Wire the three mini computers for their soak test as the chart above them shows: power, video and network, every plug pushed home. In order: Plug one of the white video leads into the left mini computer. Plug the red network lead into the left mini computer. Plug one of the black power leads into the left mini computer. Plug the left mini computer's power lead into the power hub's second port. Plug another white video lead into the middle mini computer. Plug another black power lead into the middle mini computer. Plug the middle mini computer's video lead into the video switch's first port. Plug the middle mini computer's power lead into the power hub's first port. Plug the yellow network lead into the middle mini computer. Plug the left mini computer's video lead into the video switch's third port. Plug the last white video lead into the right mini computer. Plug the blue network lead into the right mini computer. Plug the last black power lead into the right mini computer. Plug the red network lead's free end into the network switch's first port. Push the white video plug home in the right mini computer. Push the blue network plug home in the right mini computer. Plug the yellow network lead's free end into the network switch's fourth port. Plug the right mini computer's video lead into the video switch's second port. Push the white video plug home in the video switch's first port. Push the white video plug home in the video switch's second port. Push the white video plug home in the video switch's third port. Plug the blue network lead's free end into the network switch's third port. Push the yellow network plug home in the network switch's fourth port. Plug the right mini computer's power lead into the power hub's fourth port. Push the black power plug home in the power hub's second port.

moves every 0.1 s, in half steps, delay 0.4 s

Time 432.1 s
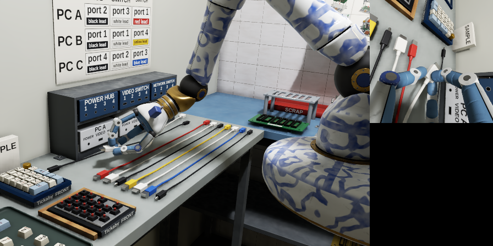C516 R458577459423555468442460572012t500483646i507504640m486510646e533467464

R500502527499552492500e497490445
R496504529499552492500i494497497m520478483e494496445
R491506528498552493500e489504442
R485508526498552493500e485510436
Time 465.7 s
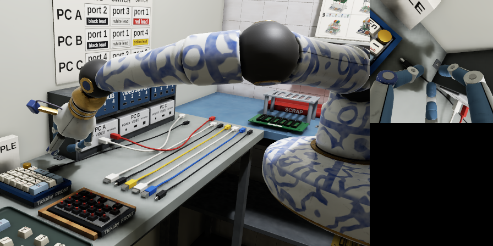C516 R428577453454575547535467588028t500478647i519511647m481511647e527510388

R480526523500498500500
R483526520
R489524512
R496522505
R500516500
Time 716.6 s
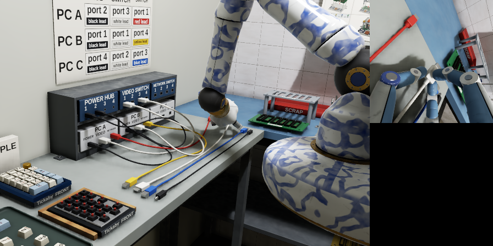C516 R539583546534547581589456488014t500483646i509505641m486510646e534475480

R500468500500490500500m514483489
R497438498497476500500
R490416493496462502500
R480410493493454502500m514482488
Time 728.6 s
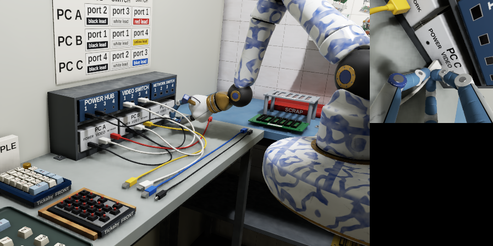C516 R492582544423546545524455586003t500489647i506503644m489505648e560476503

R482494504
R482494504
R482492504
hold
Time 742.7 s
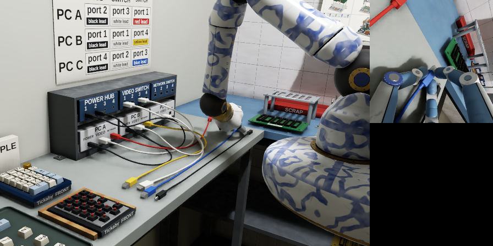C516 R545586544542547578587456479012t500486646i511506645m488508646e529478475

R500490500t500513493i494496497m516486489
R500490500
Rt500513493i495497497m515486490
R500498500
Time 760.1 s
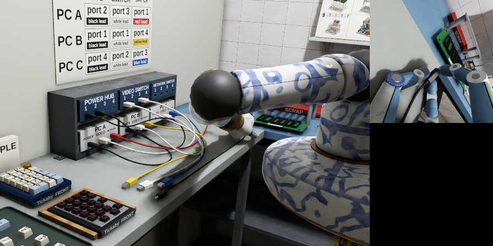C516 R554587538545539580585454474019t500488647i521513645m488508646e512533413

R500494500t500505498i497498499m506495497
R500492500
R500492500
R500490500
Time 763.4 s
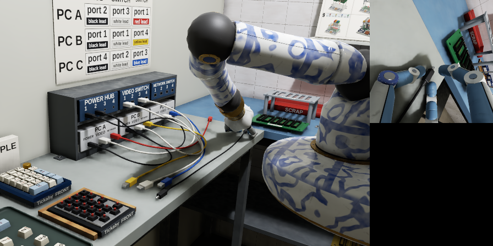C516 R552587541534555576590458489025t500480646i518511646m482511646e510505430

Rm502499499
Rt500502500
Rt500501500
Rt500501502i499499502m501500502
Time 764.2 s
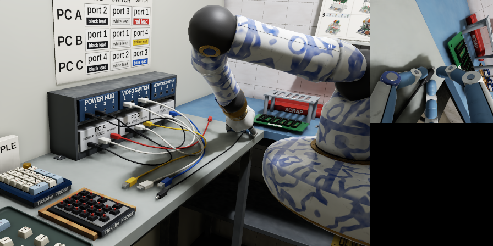C516 R552588541533556576590458491016t500485645i515509645m487508645e510505430

Rt500499500
Ri495497500
Ri495497500
Ri495497500
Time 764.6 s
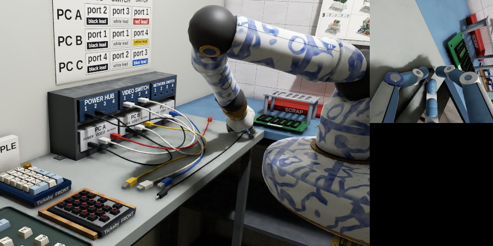C516 R552588541533556576590458491014t500487647i514508647m488508647e510505430

Ri495497500
Rt500504498i496498497m505497497
Rt500505498
Rt500505498m506496497
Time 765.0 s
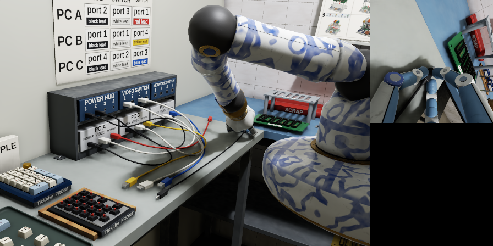C516 R552588541533556576590458491010t500485647i508505647m487508647e510505430

Rm504496498
hold
hold
R500498500t500507497i495497497m507493496
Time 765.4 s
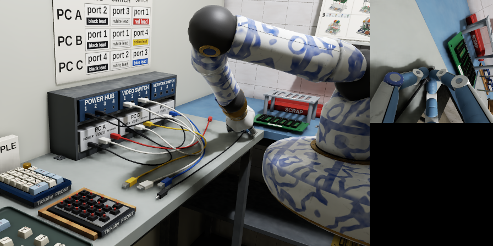C516 R552588541533556576590458491005t500487646i503502645m489508646e510505430

Rt500511495i491495494m512490493
R500494500t500512494i489494493m514489491
R500492500i491495494
R501490498t500510496i494497497m512490493
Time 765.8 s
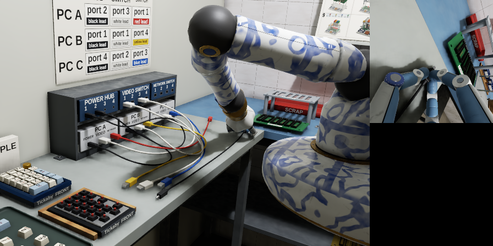C516 R552588541533556576590458491004t500487646i503502644m489508646e510505430

R501490498t500508496i497498498m510491494
R500490500m509491494
R500490500
R500492500m509490494
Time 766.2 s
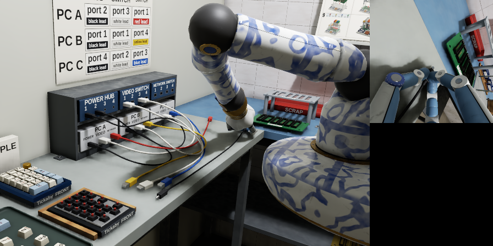C516 R552586541533556576590458491001t500488646i500500643m490508646e510504430

hold
hold
hold
R498466499502488501500
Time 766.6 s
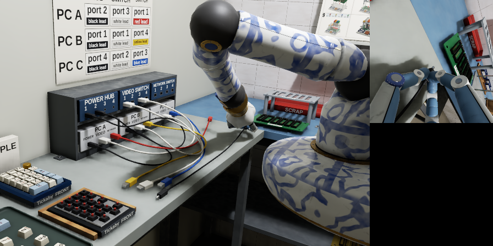C516 R552584541533556576590458491001t500488646i501500643m490508646e511502430

R492432497502474501500
R479412494503462500500e546390492
R460408497504454498500t500510495i495498497m510488492e557392488
R438416499503450500500t500511494i494498496m512487491e563402490
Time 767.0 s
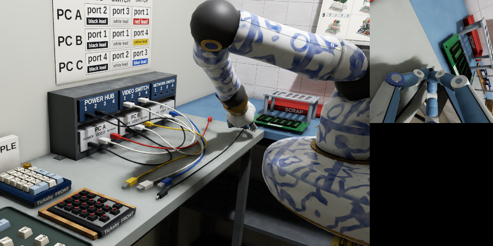C516 R552584541533556576590458492001t500488646i501500643m489507646e511502430

R423432499503448500500t500512494i492497495m513487490e561416496
R412450494504448501500
R407466487504448501500i493497496
R407484480504446501500m513487491
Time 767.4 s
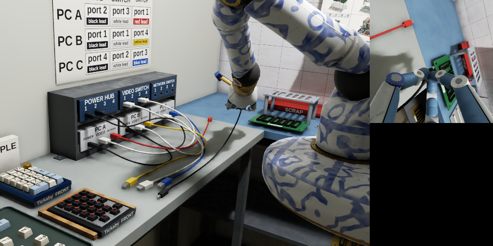C516 R543563540506554584588458521001t500488646i500500643m489507646e523476428

R410500477504446501500
R413516472503446502500e495498536
R415528473503446502500e477516543
R417544480500446503500e462536554
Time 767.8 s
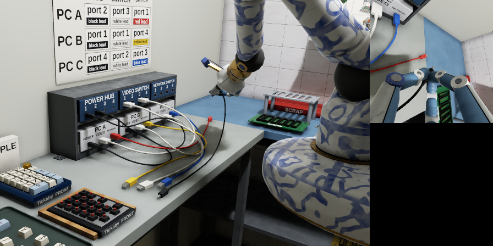C516 R526556538479553582577458547000t500488646i500500643m489507646e531467429

R418558489500448503500i494498496m513486490e451554565
R420570500500448503500e444574578
R426574509500450503500e446584582
R442572514500464503500e457582570
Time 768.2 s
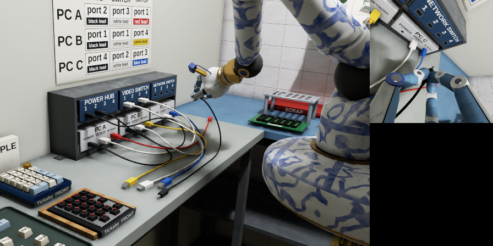C516 R507559532449550570555456571000t500488646i500500643m489507646e531466435

R462560514499478502500i492495494m515491491e471566551
R481536508
R494516505
Rt500510495i494497496m513491492
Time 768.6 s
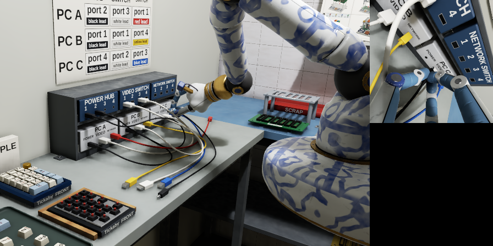C516 R489575533427548548527456586001t500488646i500500643m489507646e518483452

Rt500508496i496498497m510492494
hold
R499500502502498504500
R496502505504496508500
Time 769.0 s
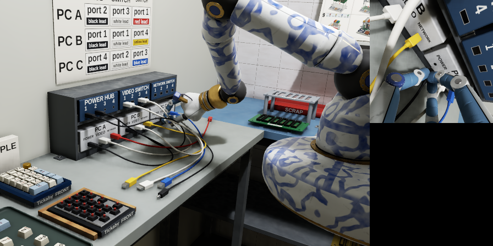C516 R486580534425548545524456587000t500488646i500500643m490508646e516488455

R495504506504496508500
R495502506
hold
hold
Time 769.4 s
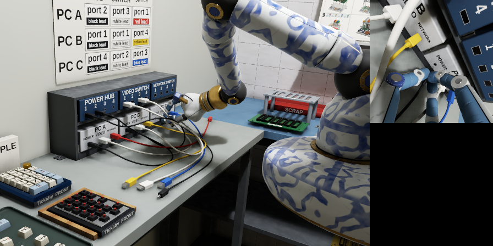C516 R486580534423546544524456587001t500488646i500500643m490508647e516489456

hold
R494498501500502497500
R490498503498504496500
R490498503
R492500504
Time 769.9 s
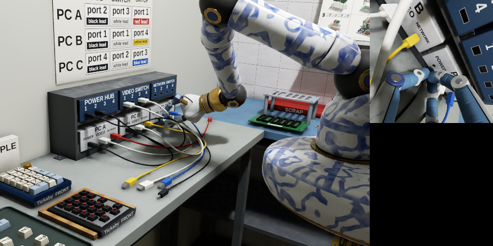C516 R485580535422544544524456586001t500488646i500500643m490508647e515491458

Rt500509496i495497497m512491493
Rt500511495i493496496m514491492
Rt500512494i492495495m515490491
hold
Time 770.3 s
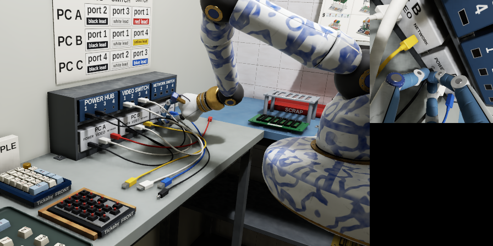C516 R484580536423546545524456586001t500488646i500500642m490508646e516490457

hold
R495500504
R491500506
R490500507
R490500507
R491500506
R491502506
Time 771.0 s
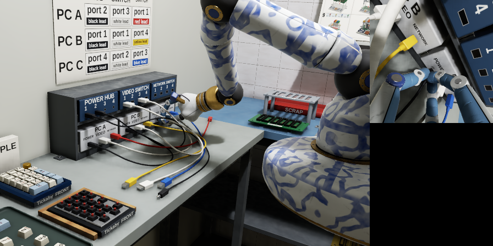C516 R483580536423546545524456586000t500489646i500500643m490508646e516490457

hold
hold
R496502502i493496495
R497502500t500507496i498499498m510493494
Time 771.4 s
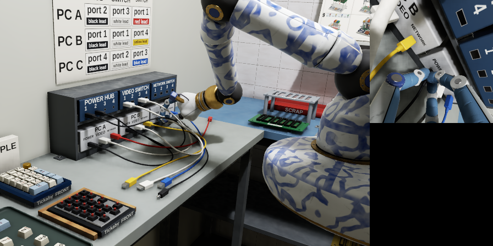C516 R483579536423546545524456587001t500489646i500500643m490508646e516489457

R497502500t500498499i509505502m500498498
R497500500t500492500i517510504m494502500
Rt500491500i518511504m493502500
R500500500502500501500t500492501i512507503m492503501
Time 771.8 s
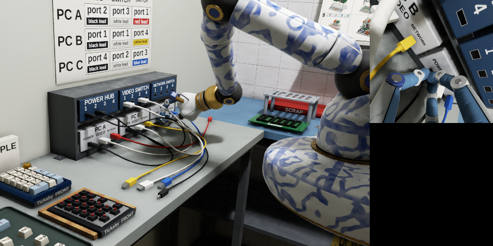C516 R483580536423546545524456587000t500489646i500500643m490508646e516489457

R511506496504500505500t500497501m496502501e491520498
R520510490507500510500
R521514488509498514500t500501500
R519514492509498514500m499500500
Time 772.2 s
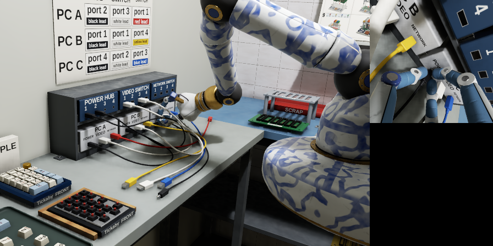C516 R483580536423546545524456586017t500482646i512507646m486509646e516490457

R514510495506500509500
R505506496502500504500
hold
Rt500501500
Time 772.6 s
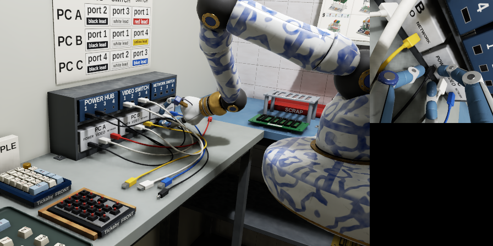C516 R486582534420537546527454584025t500479647i517510647m483511647e513497459

hold
R499504502
R496508502t500503500i497499500m501498500
R496508502t500505500i496497500m504497500
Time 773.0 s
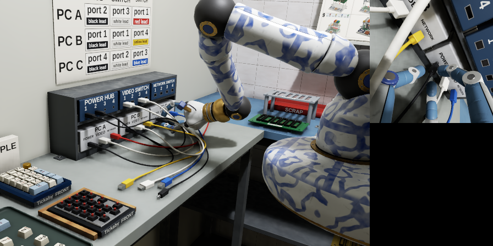C516 R487583534419534547528453584025t500480647i517510647m483510646e513498459

Rt500505500i495497500
Rt500505500i495497500m504498500
Rt500505500i495497500m504498500
Rt500505500i499500500m504498500
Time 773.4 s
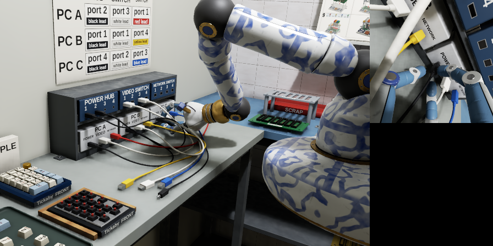C516 R486584534419535547528453584020t500483647i516509647m484509646e513499460

Rt500505500m504497500
Rt500501500m504497500
Rt500499500m504497500
Rt500502499i498498499m501499499
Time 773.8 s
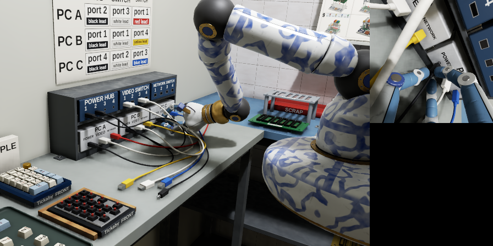C516 R486584534419534547528453584010t500489647i512507647m489507647e513499460

Rt500506498i494496497m505497497
hold
R500498500
R498494503
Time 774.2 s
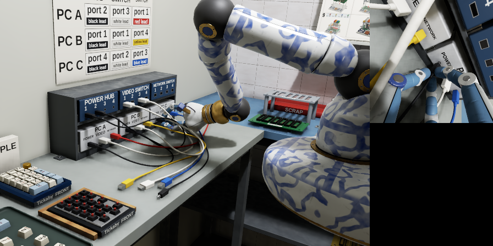C516 R486584534419534547528453584008t500489647i513508647m492505647e513499460

R496490505i494496497
R492492507m505497497
R491496506t500505497i494496497m506497497
R491498506t500506497i494496496m507496496
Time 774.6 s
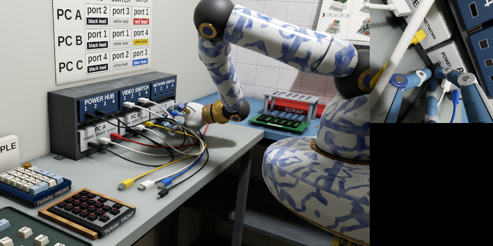C516 R486583534419535547528453584005t500491647i511507647m492505647e513499460

Ri493496496
hold
R492498504
hold
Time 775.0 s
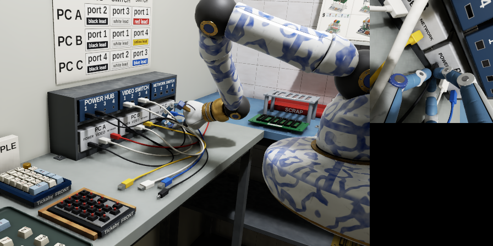C516 R486582535419535547528453584005t500491646i510506646m491505646e513498460

R490498503
R487498500
hold
R488496503
R486496505
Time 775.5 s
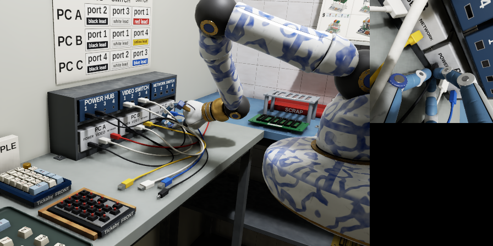C516 R486582535419535547528453584004t500491646i510506646m491504646e513497460

R485494506
hold
R485494506
R488496506
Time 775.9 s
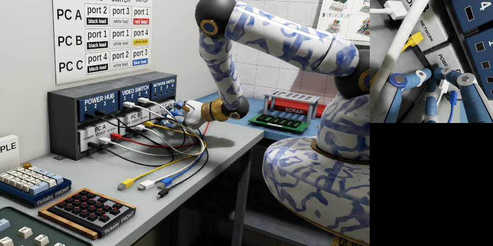C516 R486582534419535547528453584005t500491647i510506646m491504646e513497459

hold
hold
hold
R489502504e495510496
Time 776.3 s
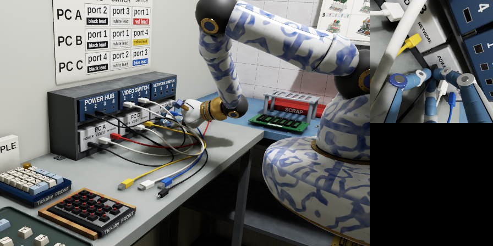C516 R485582535419535547528453584004t500491647i509506645m491503646e514496459

hold
R490502503
hold
hold
hold
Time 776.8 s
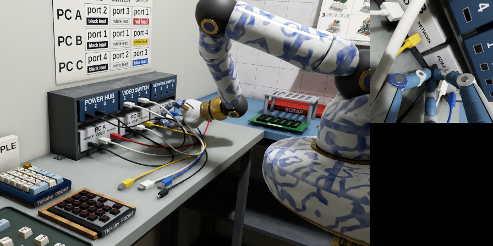C516 R485582535419535547528453584003t500491647i508506645m491503646e513497459

R494500505
hold
R494502505
R491504506
hold
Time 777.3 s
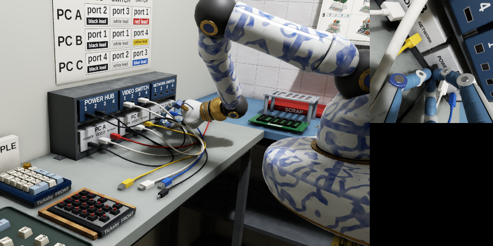C516 R485582535419535547528453584003t500491647i508506645m491503646e513497459

R490500507
R488498506
R487498508
R487498508
